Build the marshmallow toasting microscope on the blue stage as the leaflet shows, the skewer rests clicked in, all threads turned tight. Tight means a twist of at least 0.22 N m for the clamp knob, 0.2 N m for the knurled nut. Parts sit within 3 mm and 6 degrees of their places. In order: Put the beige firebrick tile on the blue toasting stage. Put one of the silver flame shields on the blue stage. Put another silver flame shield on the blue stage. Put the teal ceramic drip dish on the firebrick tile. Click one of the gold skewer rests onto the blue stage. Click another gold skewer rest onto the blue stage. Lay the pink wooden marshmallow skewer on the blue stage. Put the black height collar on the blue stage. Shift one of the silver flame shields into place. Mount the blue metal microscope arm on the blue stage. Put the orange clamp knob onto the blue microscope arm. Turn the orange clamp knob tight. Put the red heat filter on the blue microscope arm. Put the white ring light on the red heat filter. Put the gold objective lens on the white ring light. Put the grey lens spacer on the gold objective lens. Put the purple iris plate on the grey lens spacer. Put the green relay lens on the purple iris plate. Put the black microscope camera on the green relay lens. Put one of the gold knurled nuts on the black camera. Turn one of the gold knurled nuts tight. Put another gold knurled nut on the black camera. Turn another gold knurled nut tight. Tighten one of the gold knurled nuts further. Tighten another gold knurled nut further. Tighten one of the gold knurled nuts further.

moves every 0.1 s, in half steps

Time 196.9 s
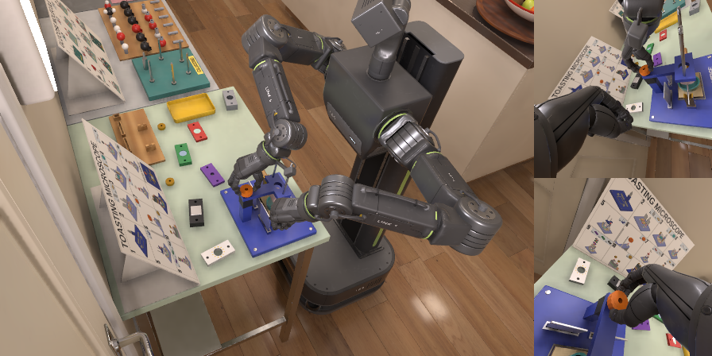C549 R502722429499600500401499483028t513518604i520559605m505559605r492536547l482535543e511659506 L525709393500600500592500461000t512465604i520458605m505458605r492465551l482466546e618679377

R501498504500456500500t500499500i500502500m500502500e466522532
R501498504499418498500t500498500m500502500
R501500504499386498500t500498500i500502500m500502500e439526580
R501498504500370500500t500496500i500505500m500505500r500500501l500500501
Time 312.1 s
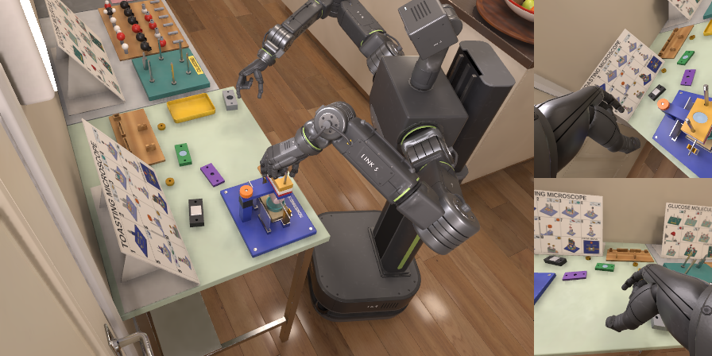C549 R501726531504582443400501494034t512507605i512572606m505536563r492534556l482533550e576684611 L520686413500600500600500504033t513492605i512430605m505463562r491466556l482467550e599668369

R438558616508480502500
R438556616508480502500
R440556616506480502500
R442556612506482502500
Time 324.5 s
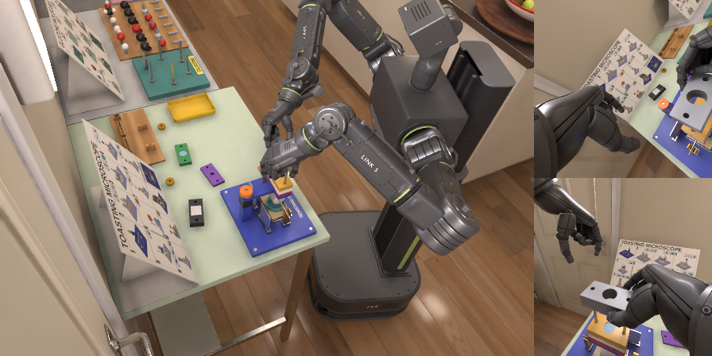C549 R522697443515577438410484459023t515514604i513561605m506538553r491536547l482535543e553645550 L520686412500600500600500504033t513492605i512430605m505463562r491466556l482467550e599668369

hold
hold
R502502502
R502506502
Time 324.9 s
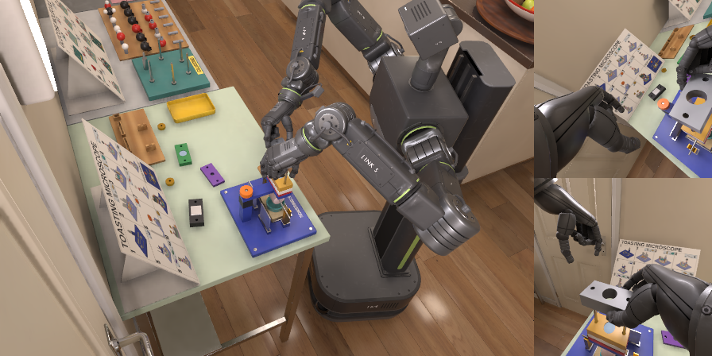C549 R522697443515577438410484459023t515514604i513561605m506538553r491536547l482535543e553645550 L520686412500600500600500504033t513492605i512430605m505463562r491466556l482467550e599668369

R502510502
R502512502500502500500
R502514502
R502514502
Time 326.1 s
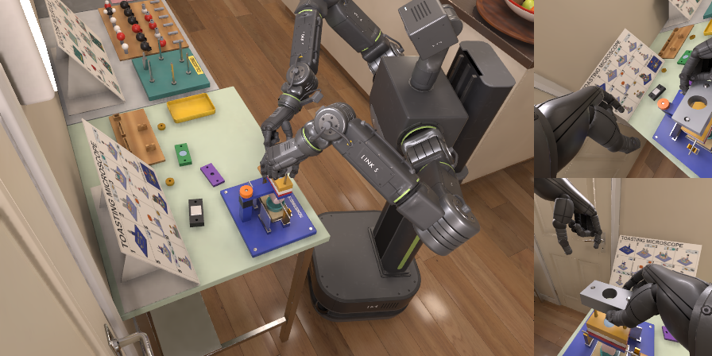C549 R522701443515577438410485459023t516514604i512562605m506538553r491536547l482535543e550648550 L520686412500600500600500504033t513492605i512430605m505463562r491466556l482467550e599668369

R502500502
R502508502
R502516502e490512498
R502524502e486518498
R502526502
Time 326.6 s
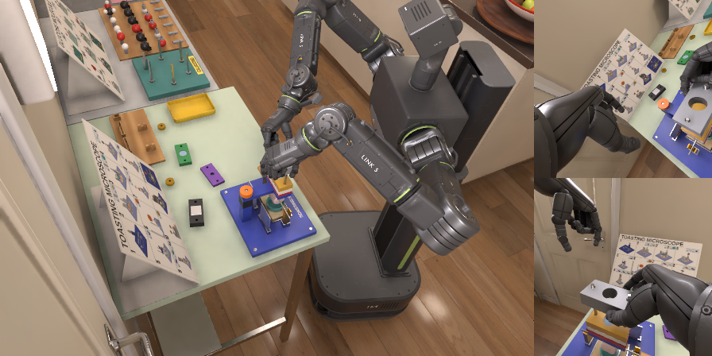C549 R522703443515577438410485459023t516514604i512562605m506538553r491536547l482535543e549649550 L520686412500600500600500504033t513492605i512430605m505463562r491466556l482467550e599668369

R502526502
R502526502
R502528502
R502528502
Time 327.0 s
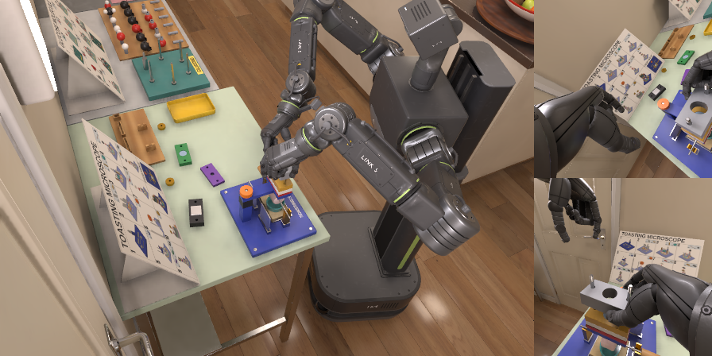C549 R522708443515577438410485459023t516514604i512562605m506538553r491536547l482535543e546653550 L520686412500600500600500504033t513492605i512430605m505463562r491466556l482468550e599668369

R502526502
R502526502
R502526502
R502524502t501517497
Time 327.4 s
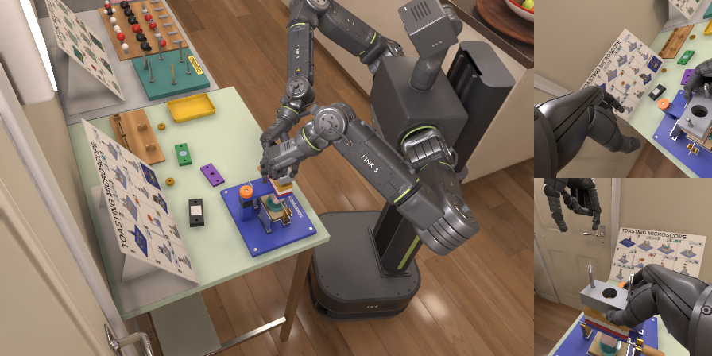C549 R522712443515577438410485459023t516514604i512562605m506538553r491536547l482535543e544658551 L520686412500600500600500504033t513492605i512430605m505463562r491466556l482467550e599668369

R502516502
hold
hold
hold
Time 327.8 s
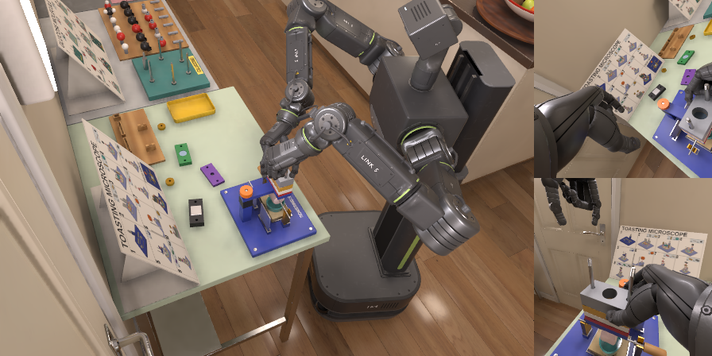C549 R522714443515577438410485459023t516514605i512562605m506538553r491536547l482535543e542660551 L520686412500600500600500504033t513492605i512430605m505463562r491466556l482467550e599668369

R500500502t501513498i502489498
Rt500504500i500496500
Rt500499500i500501500
Rt500499500
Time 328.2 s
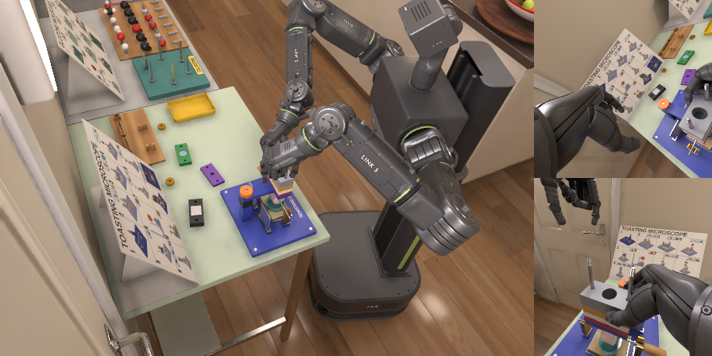C549 R522714443515577438410485459025t516512605i512563606m506538553r491536547l482535543e542660551 L520686412500600500600500504033t513492605i512430605m505463562r491466556l482467550e599668369

Rt500499500i500502500
Rt500498500i500502500
Rt500495500i500507500m500500502r500499501l500500501
Rt498493500i500508500
Rt498496500m500499507r500500504l500499503
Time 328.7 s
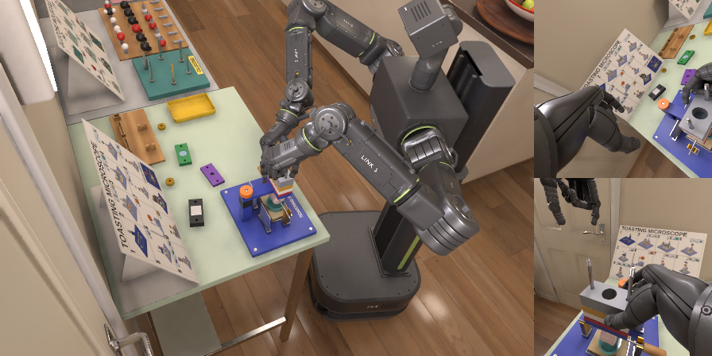C549 R522714443515577438410485460035t515506605i512571606m506538555r491535548l481535543e542660551 L520686412500600500600500504033t513492605i512430605m505463562r491466556l482467550e599668369

Rt498499500r500499504l501497504
R502494502m499500509r500499506l501499505
R502472502t499501500m499500507e516472497
R502446502m499501507r500500503l500500502e532446495
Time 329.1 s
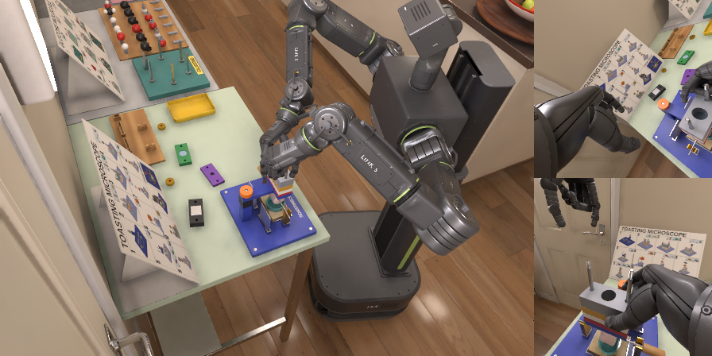C549 R522712443515577438410485460035t513507605i512572606m505537564r492534554l482533549e543659551 L520686412500600500600500504033t513492605i512430605m505463562r491466556l482467550e599668369

R496428510502498500500m500501504r500500502l500500502
R489430526504496500500m500500503
R470468551508494498500m501500500
R454516573510490496500m500500498e527472523
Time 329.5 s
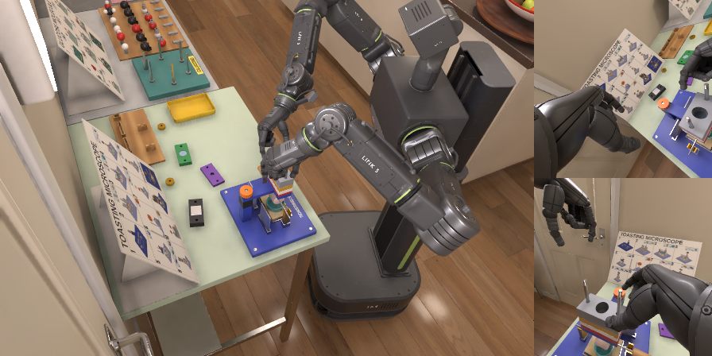C549 R519704448517579441411487457035t513507605i512572606m505537567r492534555l482533550e551647551 L520686412500600500600500504033t513492605i512430605m505463562r491466556l482468550e600668369

R441554588512490496500m500500495e493518542
R433574592514488496500e460572569
R429584588514488494500e443610578
R423590582514488494500
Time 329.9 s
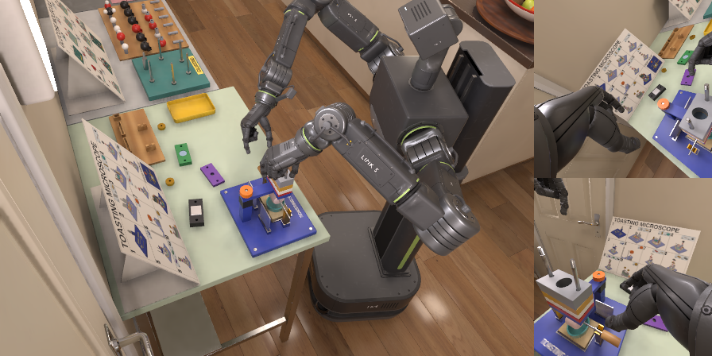C549 R508715461522582448413493451035t513507605i512572606m505537563r492534555l482533550e547654560 L520686412500600500600500504033t513492605i512430605m505463562r491466556l482467550e599668369

R416590571512490494500
R408590561510492496500
R400588547508492498500
R395588537508494498500
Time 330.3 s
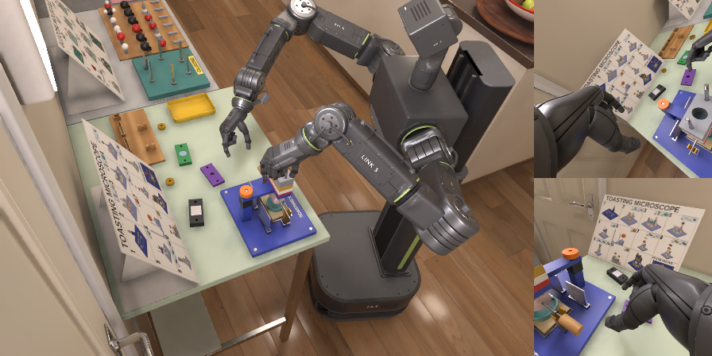C549 R493730471527584454416498447035t513507605i512572606m505537563r492534555l482533550e540675567 L520686412500600500600500504033t513492605i512430605m505463562r491466556l482467550e600668369

R389586528506496500500
R391586522504498500500
R409580515e480590447
R432572512502500502500e486570450
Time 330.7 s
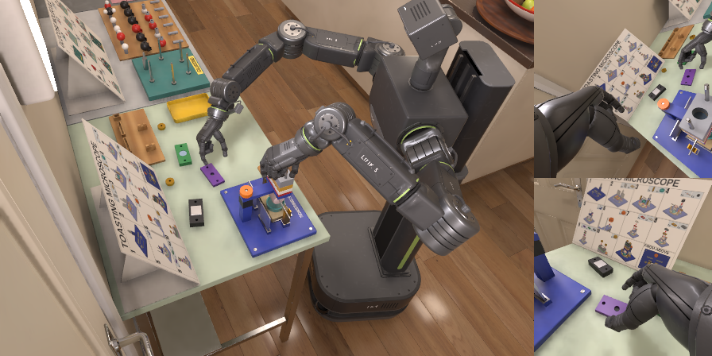C549 R477743474529585456417500445035t513507605i512572606m505537563r492534555l482533550e535693561 L520686412500600500600500504033t513492605i512430605m505463562r491466556l482467550e600668369

R460548507502500502500e491540462
R482526503e497520478
Re498510490
hold
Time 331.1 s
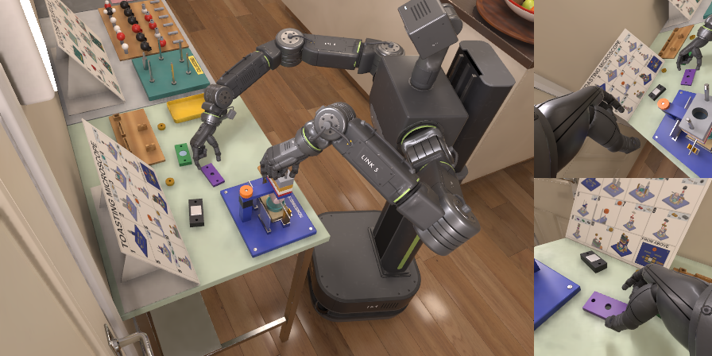C549 R473748475529586457417500445035t513507605i512572606m505537563r492534555l482533550e534698557 L520686412500600500600500504033t513492605i512430605m505463562r491466556l482468550e600668369

hold
hold
hold
hold
R502516502
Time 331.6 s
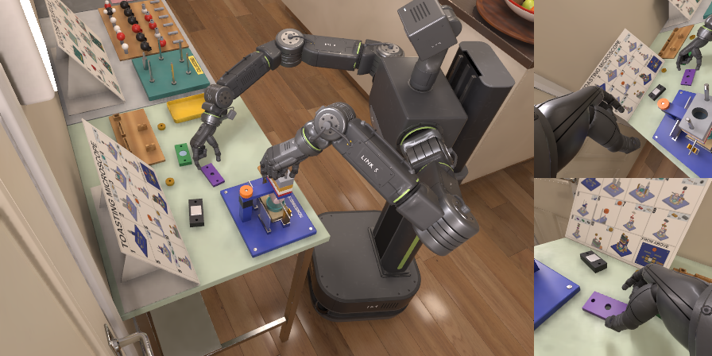C549 R473748475528586457417500445035t513507605i512572606m505537563r492534555l482533550e534698557 L520686412500600500600500504033t513492605i512430605m505463562r491466556l482467550e600669369

R504534502
R504546500
R504546500
R502534500
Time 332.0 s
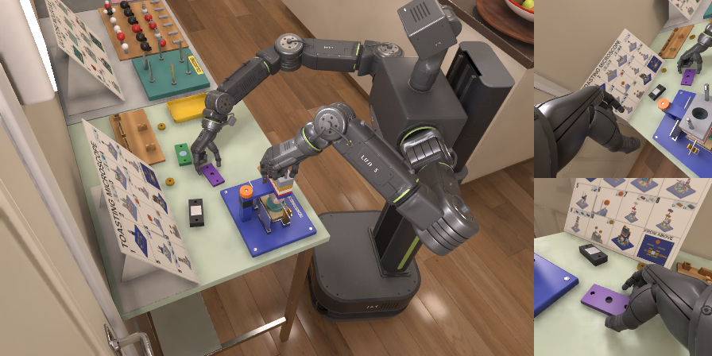C549 R473755474529586457417500445035t513507605i512572606m505537563r492534555l482533550e534702556 L520686412500600500600500504033t513492605i512430605m505463562r491466556l482467550e600669369

R502518502
hold
Rt500502500i501498500
Rt500512499i501489499m500500498r500500498l500500499
Rt501521497i502479497m500500497l501500498
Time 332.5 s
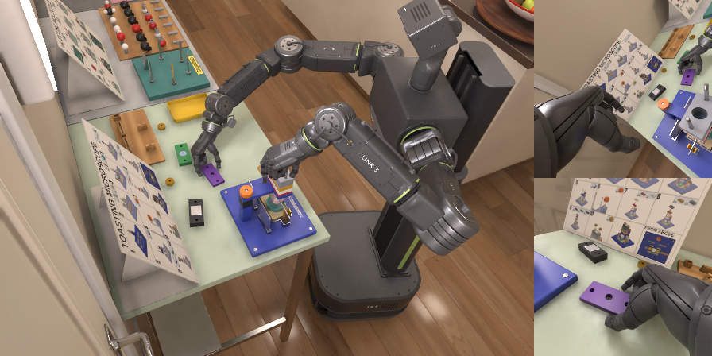C549 R473756475528586457417500445031t514509605i513569605m505537562r492534555l482533550e534704556 L520686412500600500600500504033t513492605i512430605m505463562r491466556l482467550e600669369

Rt500522496i501480496r500500497
Rt499516497i501486497m500500497l501500498
R502496500t499514498r500500498l501500498
R502476502i501487498m500500497r500500498l500500498
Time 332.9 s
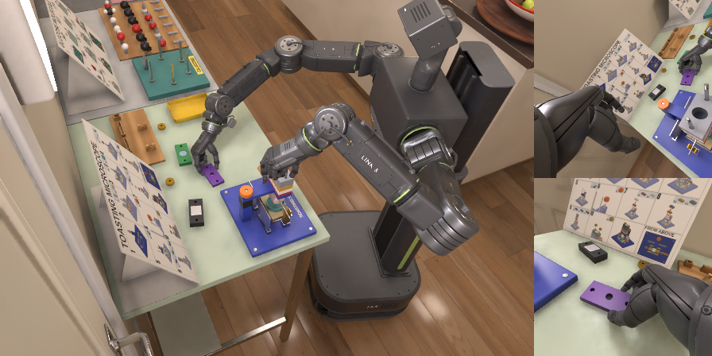C549 R473756474528586457416500445022t514516604i513563605m505537558r492534552l483533547e534704556 L520686412500600500600500504033t513492605i512430605m505463562r491466556l482467550e600669369

R502448502t500514497r500500498l500500498e498464502
R504416502t500510498i501491499m500500497r500500498l500500498
R504394502t501505499i501494499r500500498
R506384502m500500498r500501498l500501499
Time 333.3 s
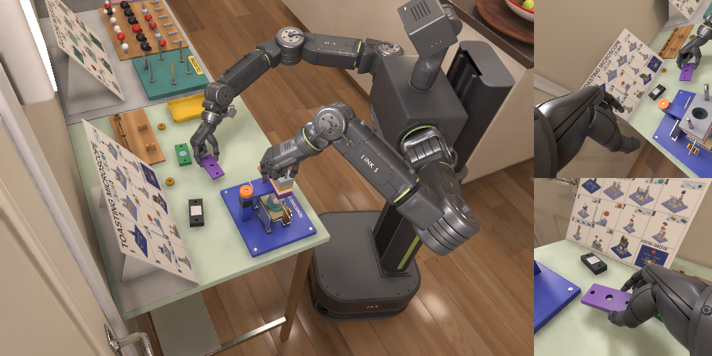C549 R473744474528586457416500445023t513515604i513564605m505537555r492534549l482533545e534697557 L520686412500600500600500504033t513492605i512430605m505463562r491466556l482467550e600668369

R506380500
R522382489500502500500
R543384477498504500500r500501500e512424510
R561386466498504498500t500507499e518414509
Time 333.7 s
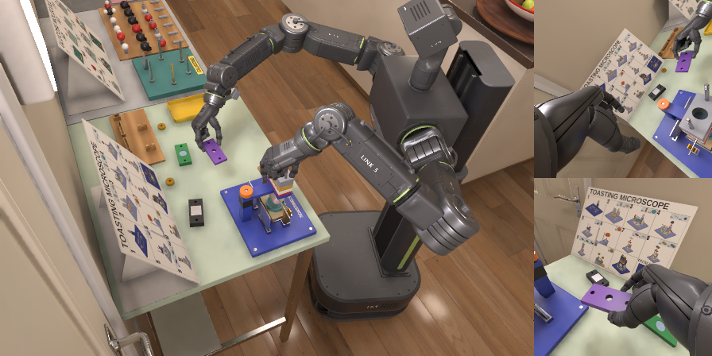C549 R477725472527586456416500446023t513515604i513563605m505537554r492535549l482534544e535686559 L520686412500600500600500504033t513492605i512430605m505463562r491466556l482467550e600668369

R571388460498506498500t501509499i501492499r500501499l500501499
R575390456496506498500t501510499i501491499m500501499
R580394455496506498500t501512498i501489498
R584396453496506498500t501513498i501487498l500500499
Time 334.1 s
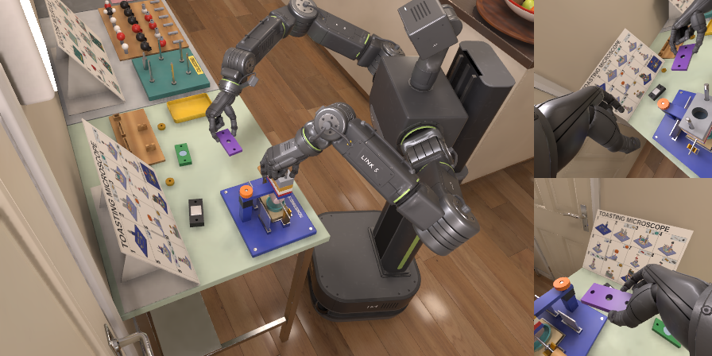C549 R488708465527585454414499449022t514516604i513563605m505538553r492536548l482535543e539672560 L520686412500600500600500504033t513492605i512430605m505463562r491466556l482467550e600668369

R588402451496508498500t501514497i501486497r499501499e533416485
R592408449496508498500e537414479
R598416445496508498500
R604426441496508496500
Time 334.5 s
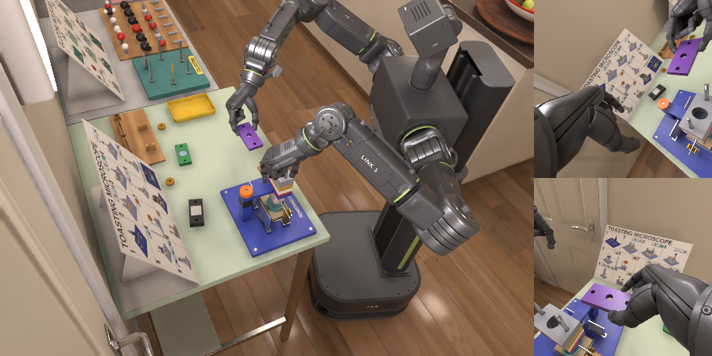C549 R503694456525583451411499453022t514516604i512563605m505538553r491536547l482535543e545658557 L520686412500600500600500504033t513492605i512430605m505463562r491466556l482467550e600668369

R606440437496510496500
R606456437496510498500
R602476441496510498500e552430454
R575510458e539450461
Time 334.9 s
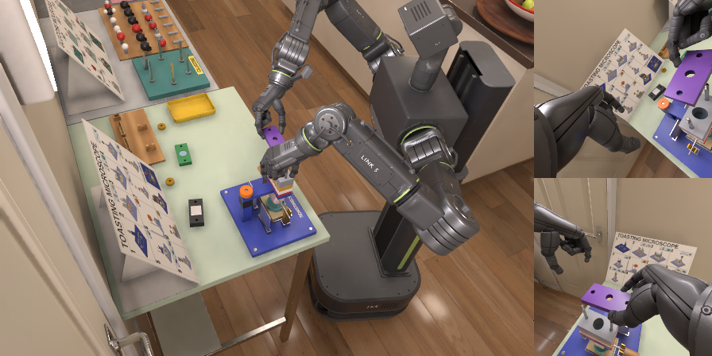C549 R519687446523582448409500459022t514516604i512563605m505538553r491536547l482535543e552646551 L520686412500600500600500504033t513492605i512430605m505463562r491466556l482467550e599668369

R545536479
R518540495t501512498i502488498m501500499
Rt500507499i501493499
Rt500505499i501495499m500499500
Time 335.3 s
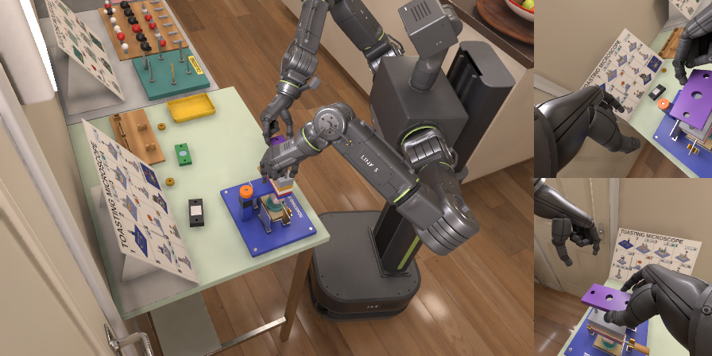C549 R522692444523582447409500459023t514515604i513563605m506538553r491536547l482535543e555642548 L520686412500600500600500504033t513492605i512430605m505463562r491466556l482468550e599668369

Rm500500501r500499501l501500501
Rm500500502
hold
R502500502498500500500
R502502502492500498500
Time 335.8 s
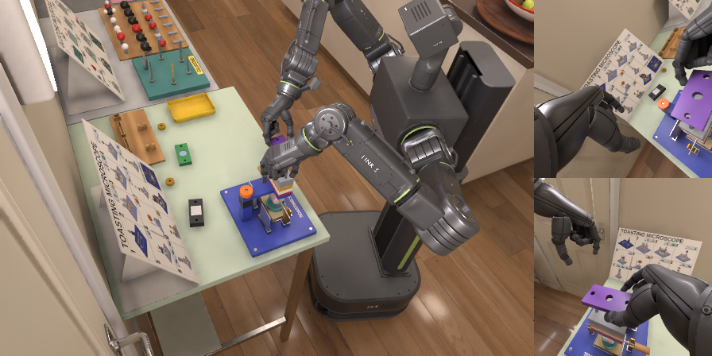C549 R522693444523582447409500459023t513515604i513564605m506538555r491535548l482535544e555642548 L520686412500600500600500504033t513492605i512430605m505463562r491466556l482468550e599668369

R502508502484502495500
R500512502482502495500
R500516502484502495500
R502516504
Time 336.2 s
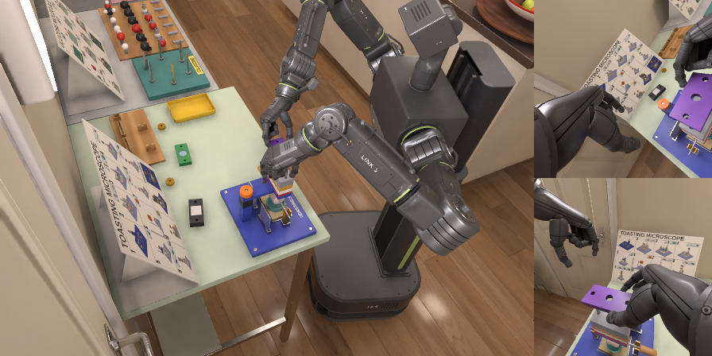C549 R522694443525577441408499460023t513515604i513564605m506538555r491535548l482535544e555642548 L520686412500600500600500504033t513492605i512430605m505463562r491466556l482468550e599668369

R504516502
hold
hold
hold
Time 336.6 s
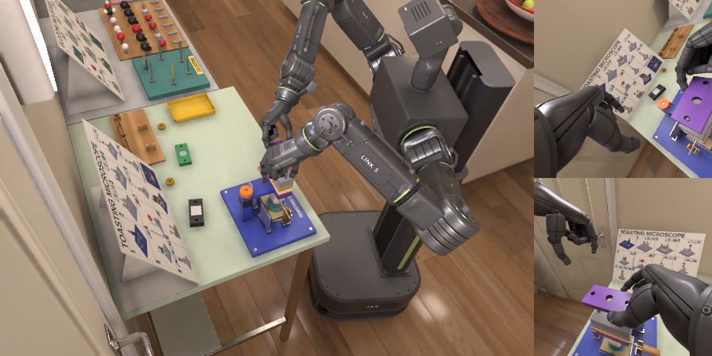C549 R522696443525575439408499460023t513515604i513564605m506538555r491535548l482535544e556642548 L520686412500600500600500504033t513492605i512430605m505463562r491466556l482467550e599668369

R502500504
hold
hold
R502508502e488512502
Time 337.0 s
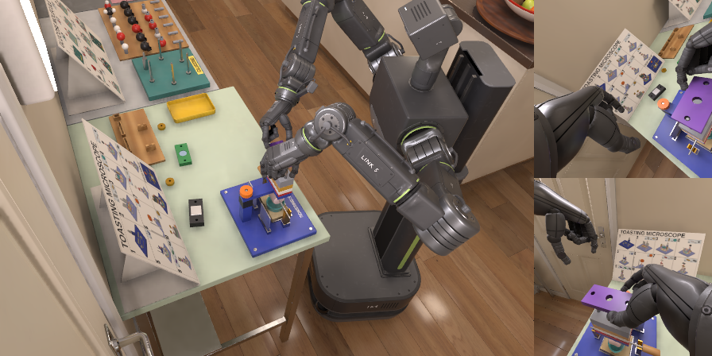C549 R522697444525575439408499460023t513515604i513564605m506538555r491535548l482535544e556642548 L520686412500600500600500504033t513492605i512430605m505463562r491466556l482467550e599668369

R502520504e484516499
R502534504500500498500e480520497
R502544504e476526497
R502548502e470534499
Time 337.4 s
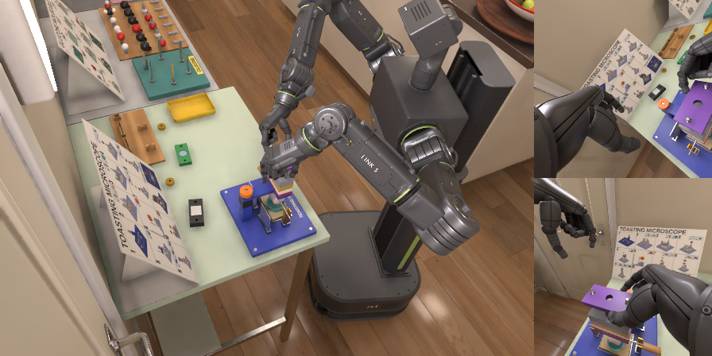C549 R522701444526575439408499460023t513515604i513564605m506538555r491535548l482535544e553644548 L520686412500600500600500504033t513492605i512430605m505463562r491466556l482467550e599668369

R502546502e466542505
R502540502e466544507
R502532502e470540507
hold
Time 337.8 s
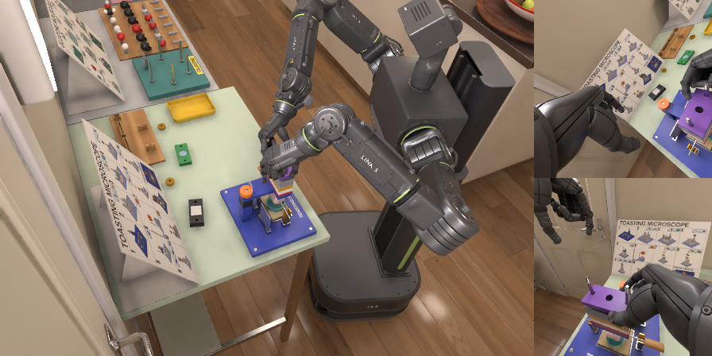C549 R522708444526575440408500460023t513515604i513564605m506538555r491535548l482535544e548650549 L520686412500600500600500504033t513492605i512430605m505463562r491466556l482467550e599668369

hold
R504502502t501506500
hold
hold
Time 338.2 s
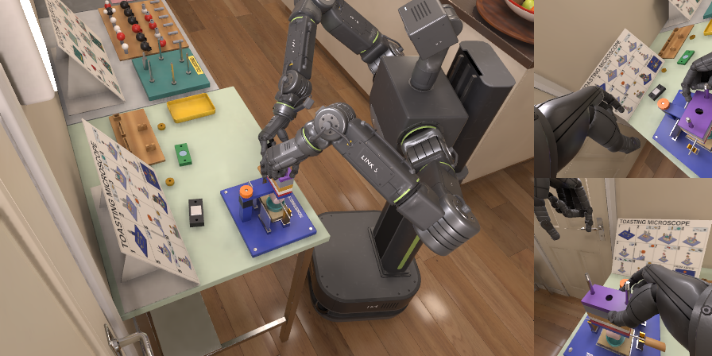C549 R522709444526575439408499460023t514515605i513564605m506538555r491535548l482535544e547652549 L520686412500600500600500504033t513492605i512430605m505463562r491466556l482467550e600668369

hold
Rt501505499i500496500
Rt500502500i500499500
Rt500499500i500501500
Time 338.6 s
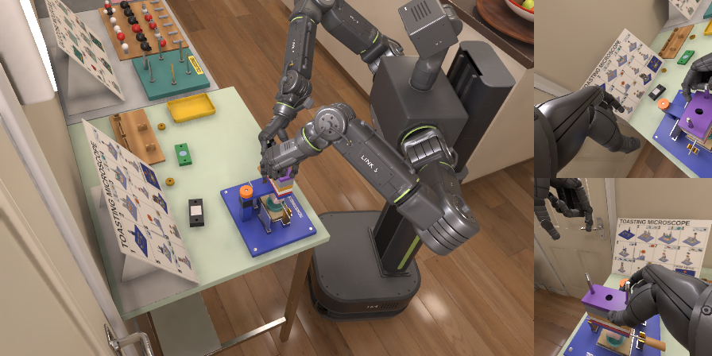C549 R522709444526575439408499460024t514515605i513565605m506538555r491535548l482535544e547652549 L520686412500600500600500504033t513492605i512430605m505463562r491466556l482467550e600668369

Rt500498500i500501500
Rt500498500i500502500
Rt500497500i500502500
Rt500494500i500504500m500500501r500500501l500500501
Rt499495500m500499504l500498502
Ri500503500m500500505r501497503l501498503
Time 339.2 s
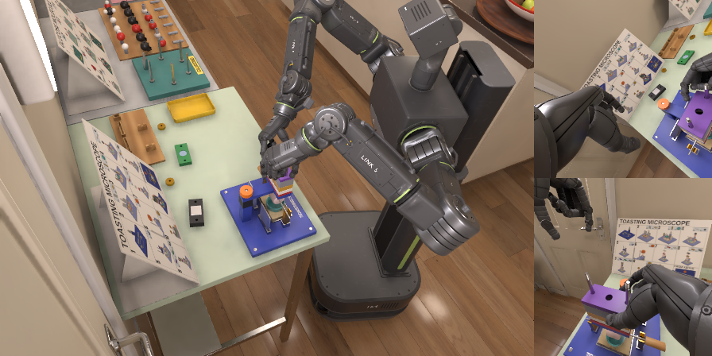C549 R522709444526575439408499460032t514509605i513569605m506537556r491535549l482534545e547652549 L520686412500600500600500504033t513492605i512430605m505463562r491466556l482467550e599668369

Rt499499500m500500505r500498504l500499502
R502496502m500500504
R502484502r500500502l500500501
R502470502r500500502l500500501
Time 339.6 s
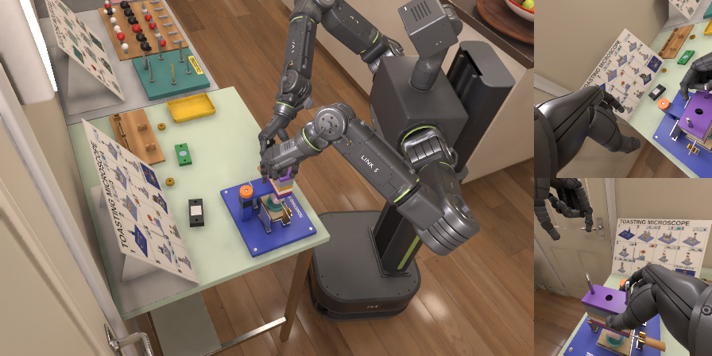C549 R522709444526575439408500460033t513508605i513570605m506537562r492533553l482533547e547652549 L520686412500600500600500504033t513492605i512430605m505463562r491466556l482467550e599668369

R502458502l501500501
R502456502r500500502l501500501
R502466502l500500501
Rr500501501l500500501
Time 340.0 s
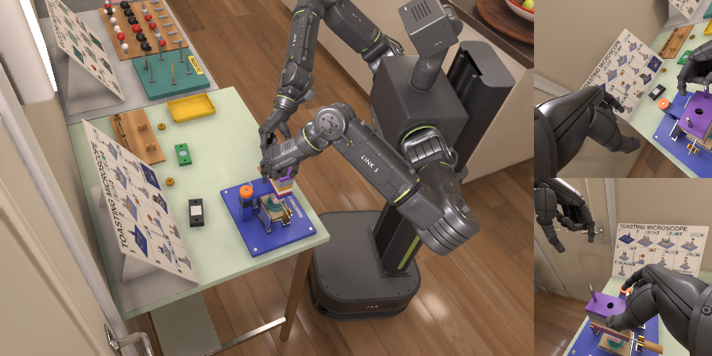C549 R522703444526575439408499460033t513508605i513570605m506537562r492533555l482533548e549649550 L520686412500600500600500504033t513492605i512430605m505463562r491466556l482468550e600668369

Rl500500501
Rl500500501
hold
hold
R502496502l501500501 L502494502
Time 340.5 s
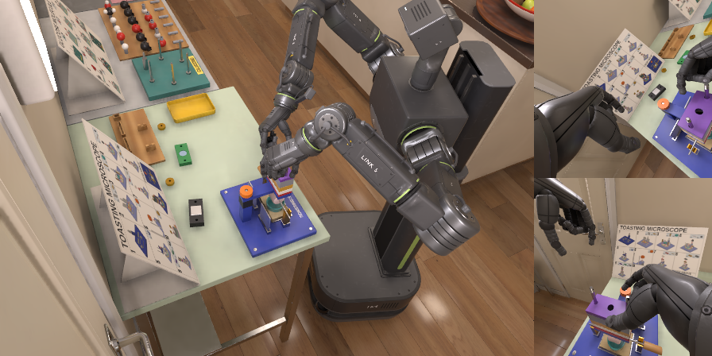C549 R522702444526575439408499460033t513508605i513570605m506537562r492534555l482533549e549649550 L520686412500600500600500504033t513492605i512430605m505463562r491466556l482467550e599668369

R502486502e502484496 L502484502e498486502
R502470502e502468496 L502470502e498470500
R504452502e502452496 L502452504e498454500
R504438504e500446500 L504438504e498442502
